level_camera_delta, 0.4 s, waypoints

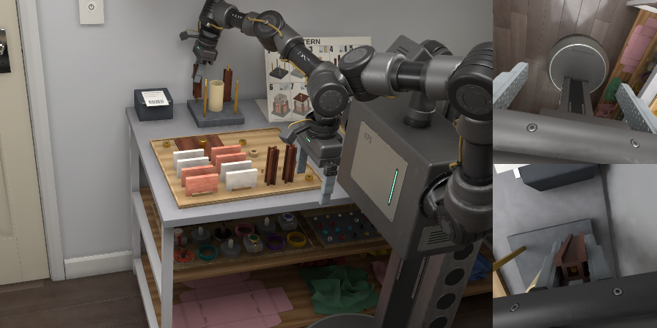R -112 850 1966, -25 97 -8, -31 0 95, 25. L 193 674 1048, 0 100 0, -33 0 94, 110. Base. Camera 982, 4 52 85, 100 -8 0

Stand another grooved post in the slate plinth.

R498527500500500500491 L499500500500500500500 B500500500
